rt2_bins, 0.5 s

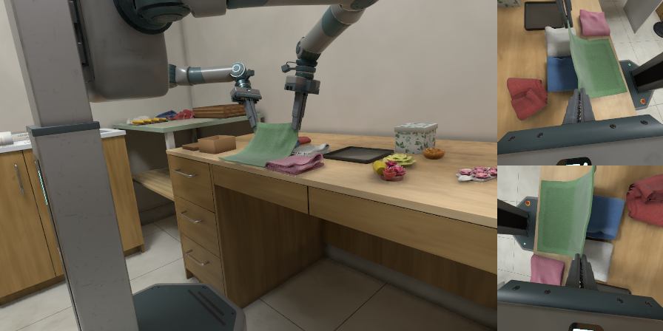R 577 -108 840, -17 13 -98, 99 1 -17, 3. L 578 120 840, -16 -50 -85, -99 4 16, 3. Base. Camera -209 -832 962, 59 77 -23, 78 -62 -9

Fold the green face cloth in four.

0 77 124 126 113 88 132 248 73 129 126 128 88 136 248 128 128 128
